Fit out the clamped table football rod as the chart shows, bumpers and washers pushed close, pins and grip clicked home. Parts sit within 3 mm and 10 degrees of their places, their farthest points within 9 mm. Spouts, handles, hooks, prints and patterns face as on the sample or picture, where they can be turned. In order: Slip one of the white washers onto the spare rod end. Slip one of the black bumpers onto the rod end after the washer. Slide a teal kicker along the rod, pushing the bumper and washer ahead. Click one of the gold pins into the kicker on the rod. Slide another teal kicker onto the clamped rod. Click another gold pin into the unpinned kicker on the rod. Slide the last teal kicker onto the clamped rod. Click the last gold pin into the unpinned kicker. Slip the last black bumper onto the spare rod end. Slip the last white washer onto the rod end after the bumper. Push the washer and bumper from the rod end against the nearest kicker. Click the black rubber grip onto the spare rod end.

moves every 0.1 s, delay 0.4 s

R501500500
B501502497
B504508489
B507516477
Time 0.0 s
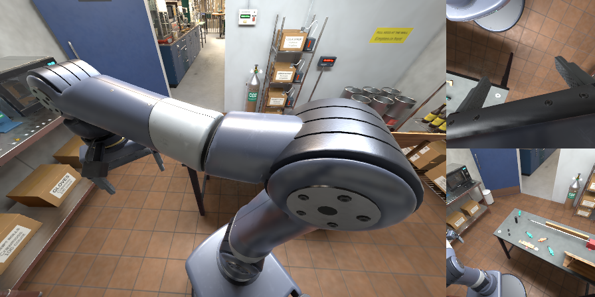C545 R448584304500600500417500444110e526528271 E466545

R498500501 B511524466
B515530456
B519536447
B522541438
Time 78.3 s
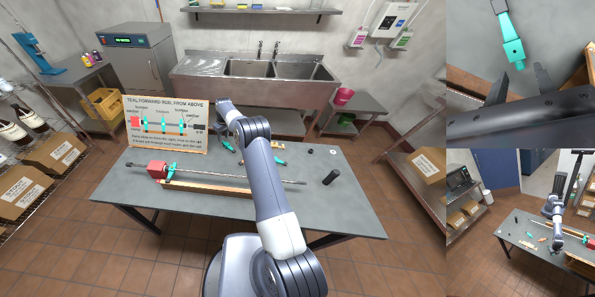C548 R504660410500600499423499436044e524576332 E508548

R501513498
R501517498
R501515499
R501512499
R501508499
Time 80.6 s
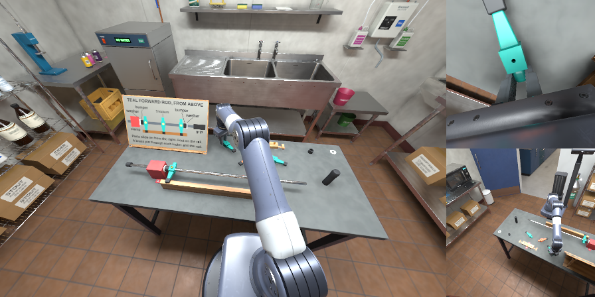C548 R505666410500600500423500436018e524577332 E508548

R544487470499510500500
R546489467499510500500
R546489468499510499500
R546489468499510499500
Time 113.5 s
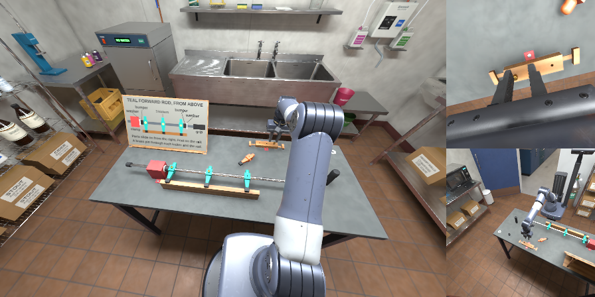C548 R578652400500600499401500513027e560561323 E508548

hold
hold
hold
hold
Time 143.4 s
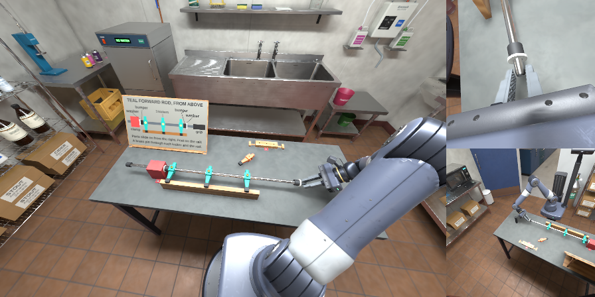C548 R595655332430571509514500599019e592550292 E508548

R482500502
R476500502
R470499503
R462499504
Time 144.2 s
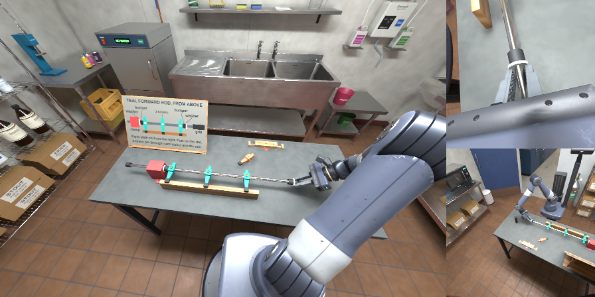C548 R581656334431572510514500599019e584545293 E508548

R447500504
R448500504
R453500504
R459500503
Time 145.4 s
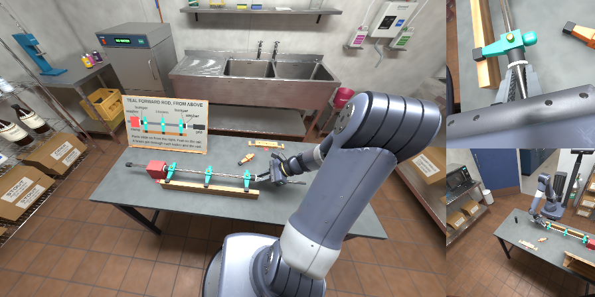C548 R543656339431572509514500599019e564539296 E508548

R499499499
R505496499
R512491498
R520486498500500497500
R526483499499500493535
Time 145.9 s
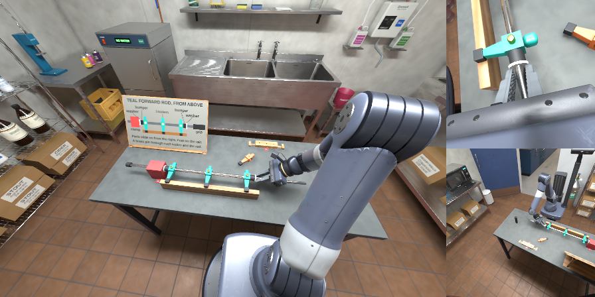C548 R543655339431571509514500599019e565539296 E508548

R534484501498500486500
R541488502498500479500
R546492503497500475500
R551495504496500472500
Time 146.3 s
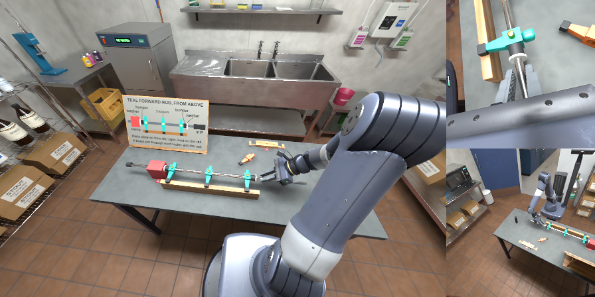C548 R551650338434574509514500599019e565537290 E508548

R553497504496500471500
R555498504497500470500
R555500503497500470500
R554501504496500470500
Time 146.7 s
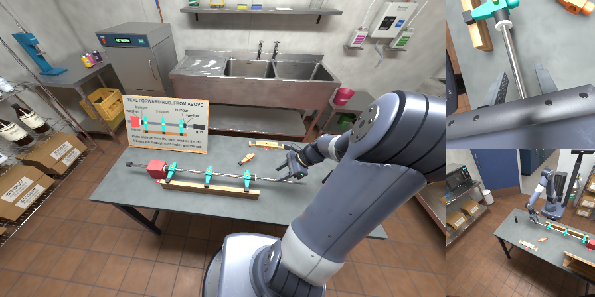C548 R570646340463593505514500599055e561533283 E508548

R554502504496500470500
R554503504496500470500
R552505503496499470500
R546507503496499471500
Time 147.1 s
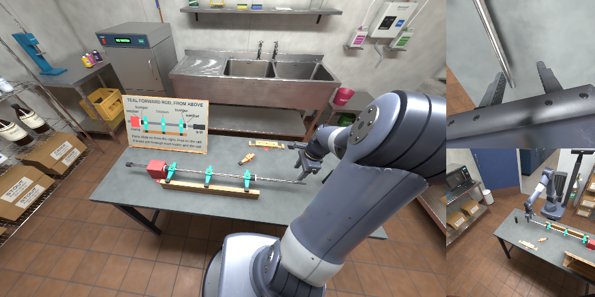C548 R594646341505600499514500599054e560533283 E508548

R537508502497500473500
R526510502497500476500
R514509501498499482500
R505507500499499488500
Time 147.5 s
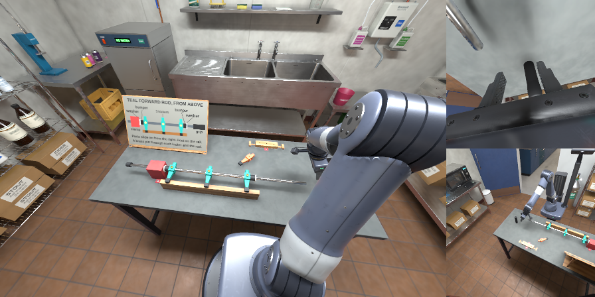C548 R616648342547588493513501599054e562536291 E508548

R501504499
R500502499500500498500
hold
hold
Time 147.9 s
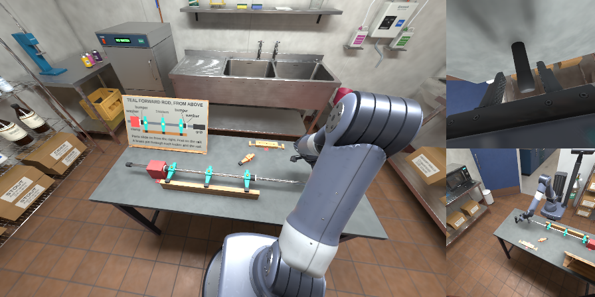C548 R623652343568572491513500599054e563541300 E508548

R502502499
R506504498
R511507498
R514509498
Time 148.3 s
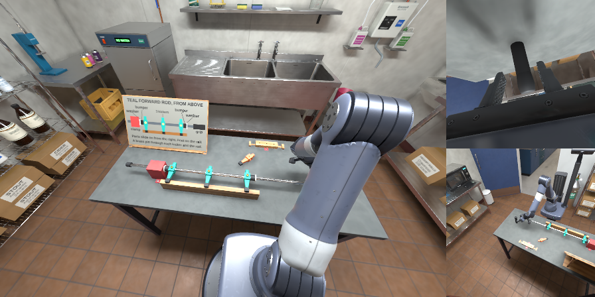C548 R623652343570571491513500599054e563542301 E508548

R516510497
R517511497
R515509498500500500500
R511507498
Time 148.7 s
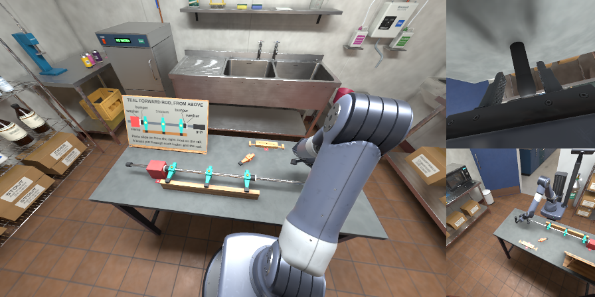C548 R627655342570571491513500599054e566544302 E508548

R506504498
R503501499
hold
hold
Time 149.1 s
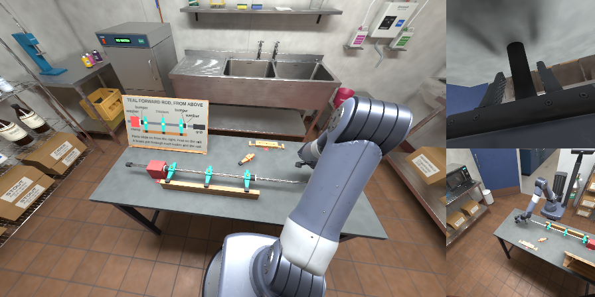C548 R633659341570571490513501599054e570547304 E508548

R500500499500500500460
R500500499500500500460
R500500499500500500460
R500499499500500500460
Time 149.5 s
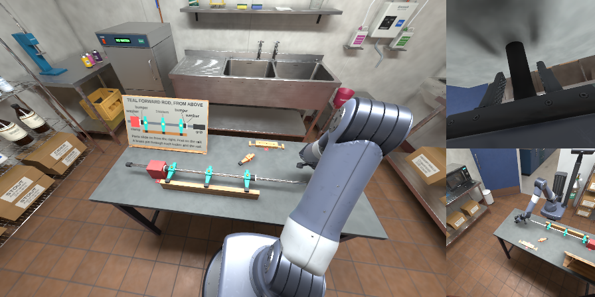C548 R634660341570571491513501599054e571547305 E508548

hold
hold
hold
hold
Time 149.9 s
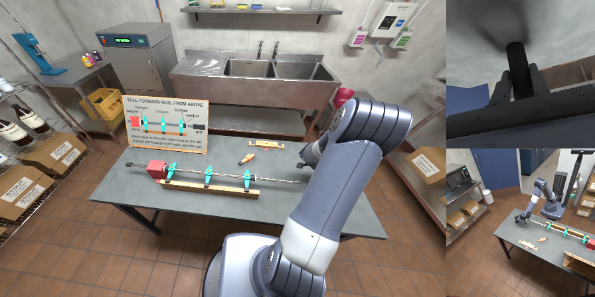C548 R634660341570571491513501599028e571547305 E508548

R499496500
R499491500
R499486499500500502500
R498485497501500506500
R496488495502501513500
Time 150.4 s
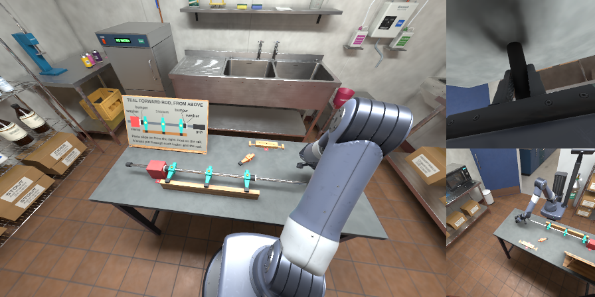C548 R634660341570571490513501599024e571547304 E508548

R494493494502500519500
R491499493503500524500
R489503492503500527500
R488504492504500529500
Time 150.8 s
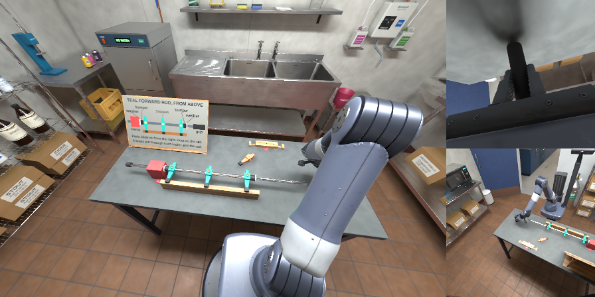C548 R634654340565576491513501599024e570542298 E508548

R487504492504500529500
R487503492504500530500
R487503492504500530500
R487502492504500529500
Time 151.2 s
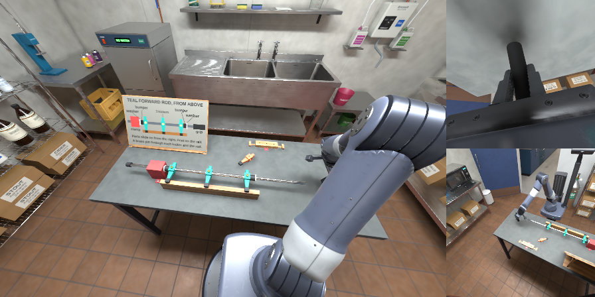C548 R630654337534594495513501599024e574540291 E508548

R486500492504499530500
R487499492504499529500
R488499492504500529500
R487499493503500527500
